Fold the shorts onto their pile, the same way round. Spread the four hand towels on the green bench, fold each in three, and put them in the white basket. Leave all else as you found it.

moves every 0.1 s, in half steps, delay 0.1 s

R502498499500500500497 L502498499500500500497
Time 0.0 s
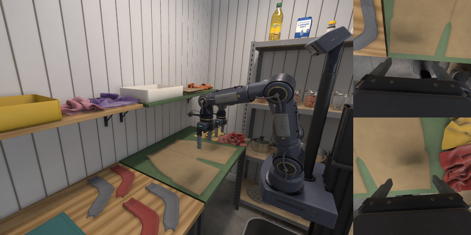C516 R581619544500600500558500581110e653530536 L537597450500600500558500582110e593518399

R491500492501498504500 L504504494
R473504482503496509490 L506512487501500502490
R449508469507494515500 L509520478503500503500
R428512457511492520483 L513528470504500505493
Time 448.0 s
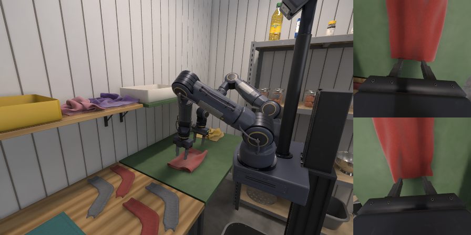C516 R540629523492599506419490558052e598520546 L508630475492600506581510443049e509517417

R547508476496500493500 L545512466496500495500
R547512476496500493500 L546518468496500493500
R541514478496500495500 L539518472496500495500
R530512483 L529516480497500497500
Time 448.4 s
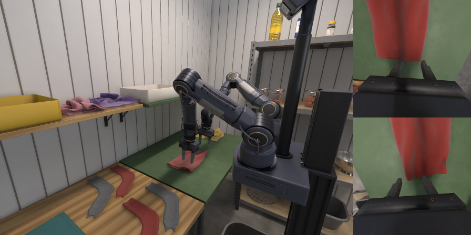C516 R550631518496600503419495558055e600518546 L517633469496600503582505442049e510515417

R518508490499500498500 L517510488
L507504496499500498500
hold
R502498499
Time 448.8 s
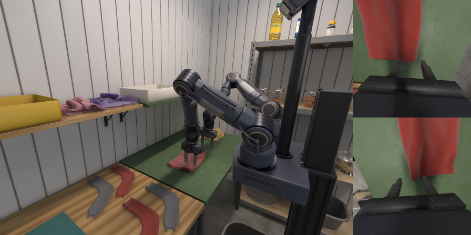C516 R552632516497600502419496558055e600518546 L520635467497600502582504442049e510515418

hold
R502504499 L504502499501500502500
R502512499501500502496 L504508499501500502497
R501520502504500505500 L505516496504500505500e496510508
R501526502504500507492 L505520496504500507500e498510513
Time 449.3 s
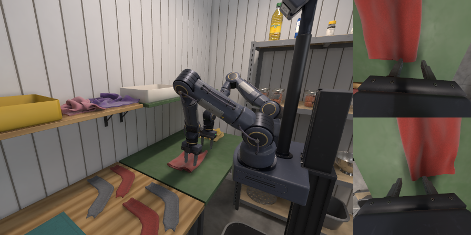C516 R553633516497600502419496558055e599518546 L520636467496600502582504442049e510516419

R500532500504500507500 L505524496505500509500
R501534502505500509488 L506524498505500509494
R501532502505500509500 L506526498507500508500
R500532500507500508500 L505528496507500508500
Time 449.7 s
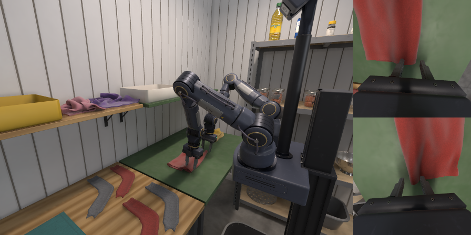C516 R552640517492599506419490558043e596521545 L521641466491599506581511443042e510517423

R500528500504500507500 L501524497
R500520500 L502520499
R503510501 L502512499
R502504499e499510504
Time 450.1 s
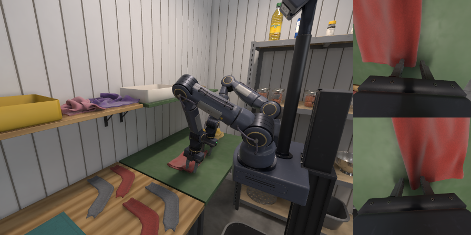C516 R552646517487599508420485557043e592524545 L521646466487599509581515443042e509521426

R502500499e499508504
Re501504504
hold
hold
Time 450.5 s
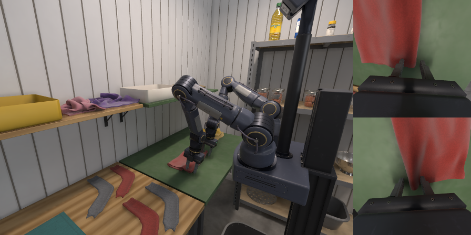C516 R552646517487599509420484557043e592525545 L521647466487599509581515443042e509521426

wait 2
R501500497
R501502497
L502502499
R502502499
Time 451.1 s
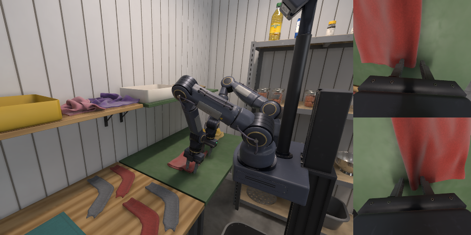C516 R552647517487599508420485557043e592526545 L521647466487599509581515443042e509522426

R502502499
R502504499
hold
R500502500
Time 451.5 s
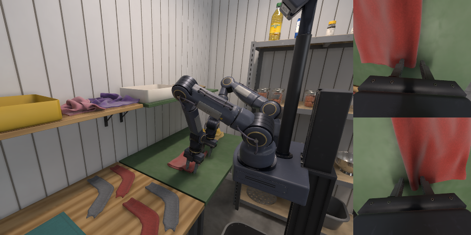C516 R552647517487599508420485557043e592526545 L521647466487599509581515443042e509522426

hold
R502502499
hold
hold
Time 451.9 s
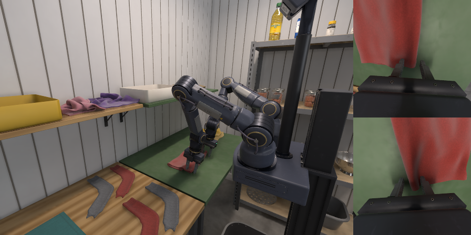C516 R552648517487599508420485557043e591527546 L521647466487599509581515443042e509522426

hold
R500498500503500501494 L498502501501502502495
R497498503504500501489 L496502501503502503489
R497500503505500503500 L496500501503500503500
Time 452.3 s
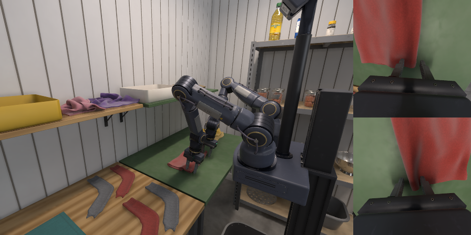C516 R552648517487599509420484557043e591527545 L521647466487599509580516443042e509522426

R495500504503500503484 L496500501503500503484
R496498501501500504500 L497500503503500503500
R496498501501500504492 L497500503501500504493
R497498503503500503500 L497500503501500504500
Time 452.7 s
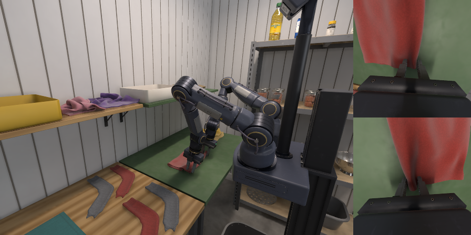C516 R551648518485598511420481557027e591527545 L520647467485598512580519443026e508522426

R497500503503500503492 L496502501501500504494
R495498504503500503500 L496502501503500503500
R497498503501500504496 L497500503503500503495
R497498503504500505500 L497500503503500503500
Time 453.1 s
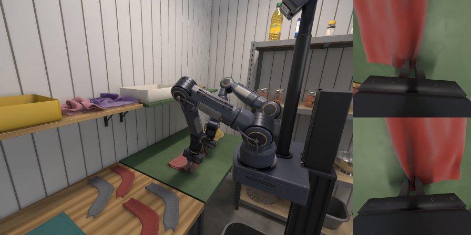C516 R550648519483598513420478557014e590527545 L519647468482598513579522443014e508523425

R496500501503500503496 L497500503501500504496
R496498501503500503500 L496500501501500504500
R497498503501500504500 L496500501503500503500
R500498500501500504500 L500500500503500503500
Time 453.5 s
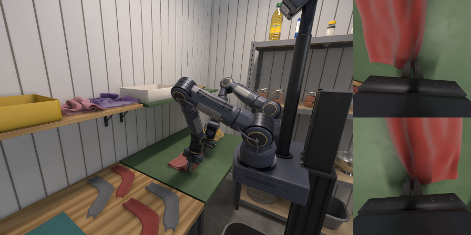C516 R549648519480597515421475556007e590527545 L518647469480597514579525444007e508523425

R500500500503500503500 L502500499501500504500
L502500499501500504500
R502500499501500502500
L500500500
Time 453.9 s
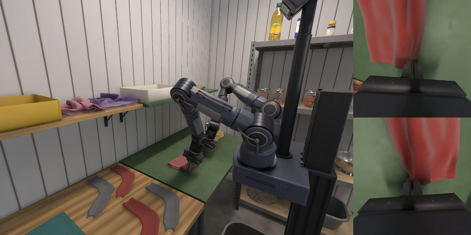C516 R548648520478596517421473556007e590528545 L518647469478596516578527444007e507524425

hold
hold
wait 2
R500488500503500501500 L498490501503500501500
R498474501504500505500 L494478502504500505500
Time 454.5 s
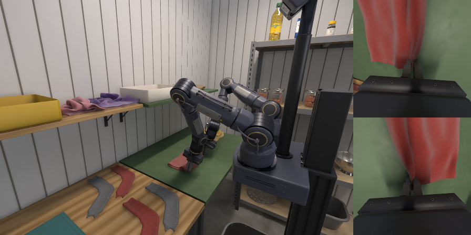C516 R548647520478596516422472556007e591527545 L518646469477596516578528444007e507524424

R492458503505500509500 L489462506505500509500
R486446509506500511500 L485452511508500510500
R482442510508498510500 L480448515508500510500
R480446511508500512500 L475448515508500510500
